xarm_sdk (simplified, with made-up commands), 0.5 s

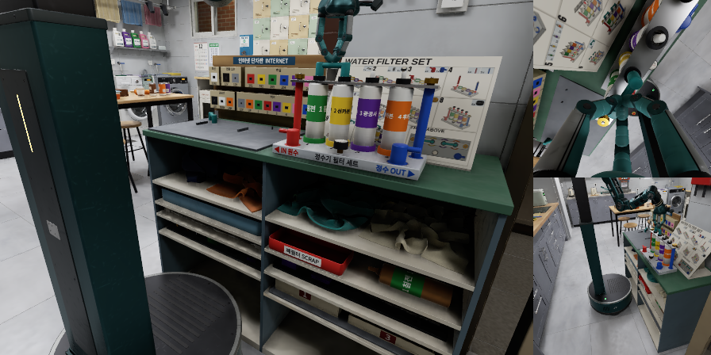R 402 -331 1017, 0 0 -100, -100 -1 0, 0, tips 0 -8 152, 6 4 152, -7 4 152. Base. Camera -370 -635 983, 79 51 -35, 55 -83 2
arm.set_servo_cartesian([401.7, -330.7, 1017.3, 179.8, 0.1, -89.5])
arm.set_gripper_position(0)
arm.move_thumb(0.0, -7.5, 152.4)
arm.move_index(6.5, 3.7, 152.0)
arm.move_middle(-7.2, 4.2, 152.0)
base.move(0.0, 0.0, 0.0)

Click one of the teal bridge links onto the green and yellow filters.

arm.set_servo_cartesian([401.9, -330.0, 1026.2, 179.8, 0.1, -89.5])
arm.move_thumb(0.0, -4.2, 150.8)
arm.move_index(2.3, 1.6, 150.1)
arm.move_middle(-3.3, 1.8, 150.4)
